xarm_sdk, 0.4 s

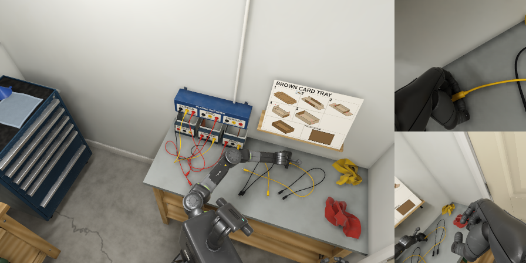R 424 -263 370, 31 85 -42, 94 -35 -1, 9, tips 17 29 106, 18 64 108, 6 43 74, -10 40 66, -22 39 59. L 746 297 -7, 17 -19 -97, -77 -64 -1, 8, tips 18 -31 103, 18 -61 106, 7 -46 62, -10 -43 56, -22 -42 51. Base. Camera -163 -286 1602, 25 53 -81, 90 -44 -1
right.set_servo_cartesian([424.2, -262.9, 370.4, -179.1, -65.3, 68.9])
right.set_gripper_position(84)
right.move_thumb(17.4, 29.5, 106.5)
right.move_index(17.5, 64.4, 108.0)
right.move_middle(6.3, 43.5, 74.1)
right.move_ring(-10.0, 40.0, 65.9)
right.move_little(-21.7, 38.7, 59.4)
left.set_servo_cartesian([746.2, 296.7, -6.7, -179.5, -14.9, -50.2])
left.set_gripper_position(70)
left.move_thumb(17.8, -30.5, 103.4)
left.move_index(18.2, -61.3, 105.5)
left.move_middle(6.7, -45.6, 62.1)
left.move_ring(-10.0, -43.4, 55.7)
left.move_little(-21.8, -41.5, 51.1)
base.move(0.0, 0.0, 0.0)

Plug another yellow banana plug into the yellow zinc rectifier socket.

right.set_servo_cartesian([425.2, -262.5, 370.1, -179.1, -65.2, 68.9])
right.move_thumb(17.4, 29.4, 106.5)
right.move_index(17.7, 64.8, 107.6)
right.move_middle(6.2, 43.5, 74.2)
right.move_ring(-10.1, 39.9, 65.8)
right.move_little(-21.5, 38.7, 59.4)
left.set_servo_cartesian([744.7, 298.1, -6.2, -179.7, -14.6, -50.1])
left.set_gripper_position(0)
left.move_thumb(17.8, -37.8, 103.0)
left.move_index(19.0, -53.6, 103.1)
left.move_middle(6.8, -43.3, 67.9)
left.move_ring(-9.9, -41.5, 61.1)
left.move_little(-21.2, -39.4, 55.4)
base.move(-0.1, 0.0, 0.0)
